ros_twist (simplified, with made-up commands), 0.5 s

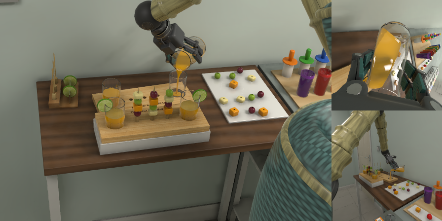R 760 -184 127, -12 -64 -76, -74 -45 50, 75. Base. Camera -300 770 955, 62 -51 -59, -60 -80 7

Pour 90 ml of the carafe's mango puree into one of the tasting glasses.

twist: {linear: {x: -0.002, y: 0.003, z: 0.005}, angular: {x: -0.12, y: -0.06, z: 0.00}}
gripper: {position: 0.062}
cmd_vel: {linear: {x: 0.000, y: 0.000}, angular: {z: 0.000}}
